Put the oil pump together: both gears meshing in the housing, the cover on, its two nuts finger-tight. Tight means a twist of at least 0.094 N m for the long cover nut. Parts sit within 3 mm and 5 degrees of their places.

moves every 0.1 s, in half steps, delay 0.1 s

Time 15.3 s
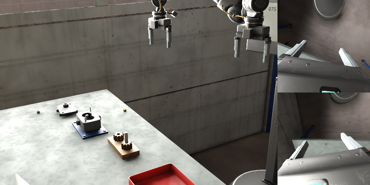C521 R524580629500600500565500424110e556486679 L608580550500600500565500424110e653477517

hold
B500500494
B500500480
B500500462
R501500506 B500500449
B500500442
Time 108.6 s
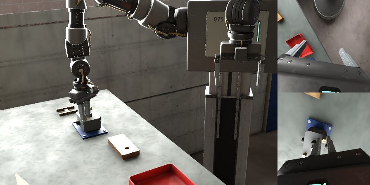C521 R441634545499600500449500414014e446501547 L574580477500600500597500478110e630477476

hold
hold
R501500501500548500500
R501500501500596500500e496500514
R501500501499612499500
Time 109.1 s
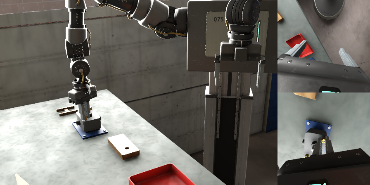C521 R441634544499600500431500428013e446501548 L574580477500600500597500478110e630477476

R501500501499616499500e495502518
R503500503500616500500
R503500503500616500500
R504500502500616500500e496502517
R504500502500614500500
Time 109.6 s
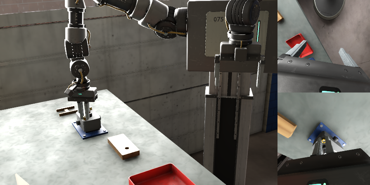C521 R440634544500600500404500528012e445502553 L574580477500600500597500478110e630477476

R505500503500616500500e495504515
R505500503499616499500
R507500502500616497500e496504517
R507500502500616497500
R507500502499616499500
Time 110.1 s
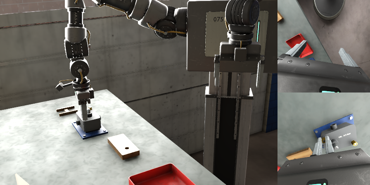C521 R440634545499600500481500598012e444502558 L573580477500600500597500478110e630477476

R506500500499614499500e495506515
R506500500500616497500
R507500499500616497500
R507500499499616499500e498506515
R506500498499616499500
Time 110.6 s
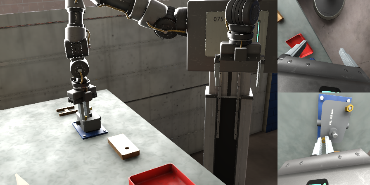C521 R440634545499600500578500562012e442504563 L574580477500600500597500478110e630477476

R506500498499616499500
R506500498499616499500e495508515
R503500497499616499500
R503500497499616499500
R503500497500616500500e498508515
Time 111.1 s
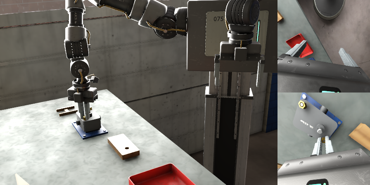C521 R441634545500600500591500459012e442505567 L574580477500600500597500478110e630477476

R503500497500606500500
R501500499499566501500
R501500499499522501510
R501500499500504500508
hold
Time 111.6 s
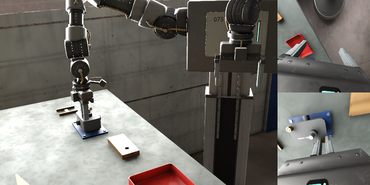C521 R441634545500600500550500414020e441507570 L574580477500600500597500478110e630477477

hold
hold
hold
R500498500500450500500e502494490
R500498500500402500500
R500500500500386500500e502494485
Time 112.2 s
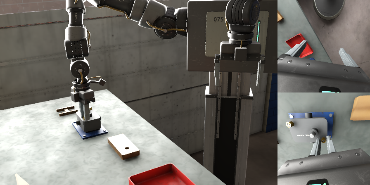C521 R441634545500600500570500429021e441507569 L574580477500600500597500478110e630477477

R500500500500386500500
R500500500500386500500e504490480
R501500501500384500500
R501500501500384500500
R500498500500384500500e504494483
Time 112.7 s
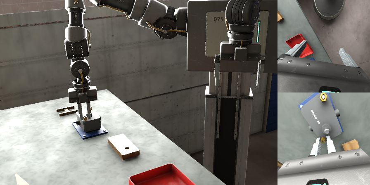C521 R441634545500600500596500529021e442505565 L574580477500600500597500478110e630477476

R500498500500386500500
R500500500500384500500e504494480
R500500500500386500500
R500500500500386500500
R500498500500386500500e505496482
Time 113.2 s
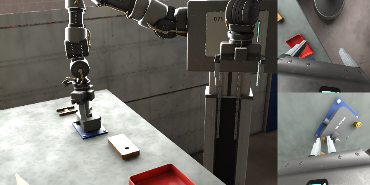C521 R441634545500600500518500598021e443503560 L574580477500600500597500478110e630477476

R500498500500386500500
R501500501500384500500e504496480
R500500500500386500500
R500500500500384500500
R500500500500384500500e505496482
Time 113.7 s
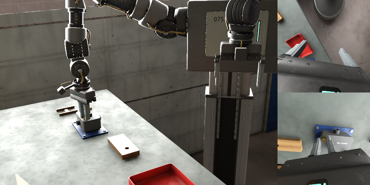C521 R441634545500600500421500561021e444502555 L574580477500600500597500478110e630477476

R501500501500386500500
R500498500500386500500e505496479
R500498500500386500500
R500500500500386500500e504498480
R500500500499384499500
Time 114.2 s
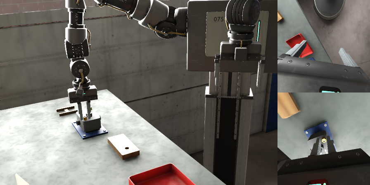C521 R441634545500600500409500459021e445502550 L574580477500600500597500478110e630477476

R500500500499392499480e504500483
R501500501500434500500
hold
hold
R501500501500500500500
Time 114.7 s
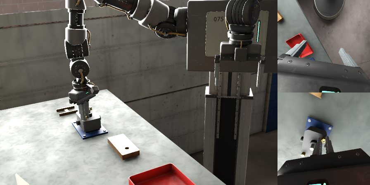C521 R440634545500600500450500413013e446502547 L574580477500600500597500478110e630477476

hold
hold
R501500501500550500500
R501500501500598500500
R501500501500614500500e496500517
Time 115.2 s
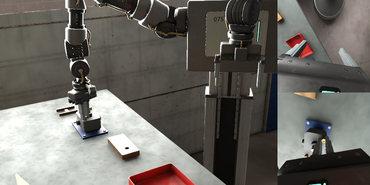C521 R440634545500600500430500428012e446502548 L574580477500600500597500478110e630477476

R501500501500614500500
R501500501500616500500e496502517
R501500501500616500500
R501500501500614500500e495502518
R501500501500614500500
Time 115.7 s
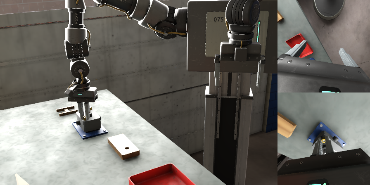C521 R440634545500600500404500528012e445502553 L574580477500600500597500478110e630477477

R501500501500616500500e496502517
R501500501500616500500
R501500501500614500500e495504518
R501500501500616500500
R501500501500616500500e496504517
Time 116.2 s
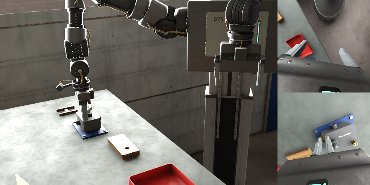C521 R440634545500600500480500598012e443503558 L574580477500600500597500478110e630477476

R501500501500616500500
R501500501500616500500e496504517
R501500501500614500500
R501500501500616500500e496504514
R501500501500614500500
